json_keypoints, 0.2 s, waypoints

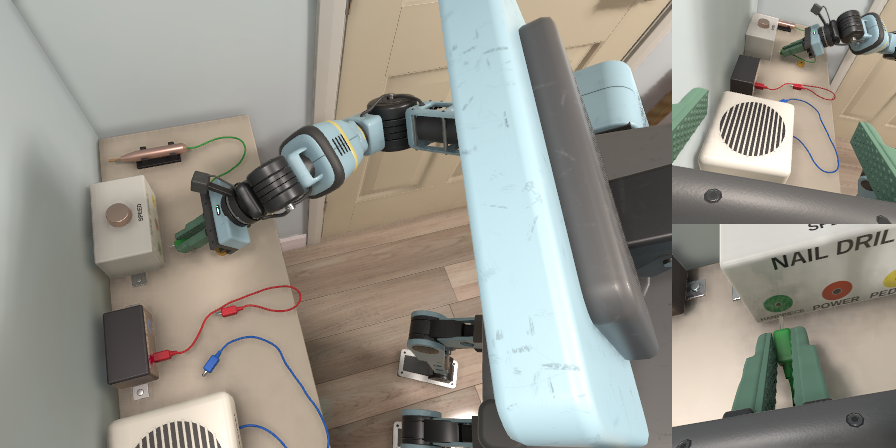R 638 -94 34, 72 33 -60, 41 -91 0, 13. L 451 383 306, 37 -85 -38, -92 -40 0, 110. Base. Camera 387 197 784, 0 -45 -90, -99 -15 8
{"right": {"points": [551.2, -133.3, 106.8, 631.4, -78.7, 34.3, 644.9, -108.3, 34.2]}, "left": {"points": [405.6, 485.1, 351.0, 391.1, 357.2, 305.7, 510.0, 409.6, 306.0]}, "base": [0.0, 0.0, 0.000]}

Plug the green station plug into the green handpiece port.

{"right": {"points": [556.4, -131.1, 106.8, 639.2, -82.1, 34.3, 647.5, -100.3, 34.3]}, "left": {"points": [405.7, 485.1, 350.9, 391.1, 357.2, 305.7, 510.1, 409.6, 305.9]}, "base": [0.1, 0.1, 0.000]}
